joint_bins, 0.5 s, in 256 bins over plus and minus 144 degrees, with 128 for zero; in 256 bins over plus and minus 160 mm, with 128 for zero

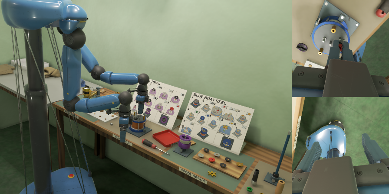R joints 35 -9 121 0 -112 -14, 316 -382 130, 0 0 -100, -36 -93 0, 94. L joints -42 36 63 0 -100 4, 501 -159 156, 0 0 -100, -62 -79 0, 10. Torso joints 749. Base. Camera -90 -1574 862, 37 85 -36, 93 -37 8

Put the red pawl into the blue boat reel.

128 128 128 128 128 128 255 128 128 125 128 131 128 0 128 128 128 128
